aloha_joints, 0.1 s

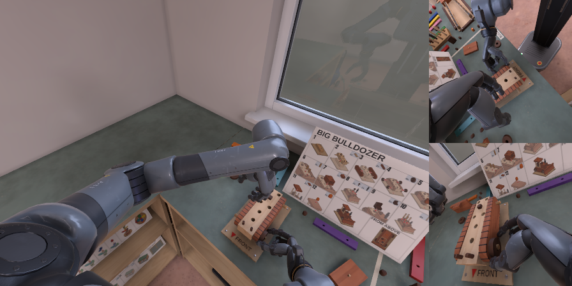R joints -17 12 -36 107 3 -34 87, 452 -10 48, 18 85 -49, 84 -40 -37, 31, tips 17 14 124, 26 79 125, 6 44 75, -13 40 66. L joints 45 32 -50 101 58 -100 -45, 524 92 184, 17 53 -83, 25 79 56, 42, tips 17 -17 123, 26 -76 125, 6 -76 125, -15 -76 121. Torso joints 766. Base. Head 24 42. Camera 127 34 728, 68 30 -67, 41 -91 0
[0.793, 0.563, -0.865, 1.769, 1.021, -1.737, -0.779, 0.44, 0.017, -0.017, 0.123, 0.026, -0.076, 0.125, 0.006, -0.076, 0.125, -0.015, -0.076, 0.121, -0.303, 0.217, -0.621, 1.859, 0.053, -0.589, 1.519, 0.32, 0.017, 0.014, 0.124, 0.026, 0.079, 0.125, 0.006, 0.044, 0.075, -0.013, 0.040, 0.066, 0.766, 0.000, 0.000, 0.000, 0.418, 0.732]

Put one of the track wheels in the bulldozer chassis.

[0.793, 0.563, -0.865, 1.768, 1.021, -1.736, -0.780, 0.47, 0.016, -0.010, 0.125, 0.027, -0.085, 0.126, 0.006, -0.065, 0.118, -0.015, -0.069, 0.118, -0.303, 0.216, -0.621, 1.858, 0.052, -0.589, 1.519, 0.32, 0.017, 0.014, 0.124, 0.026, 0.078, 0.125, 0.006, 0.044, 0.075, -0.013, 0.040, 0.066, 0.766, 0.000, 0.000, 0.000, 0.417, 0.732]
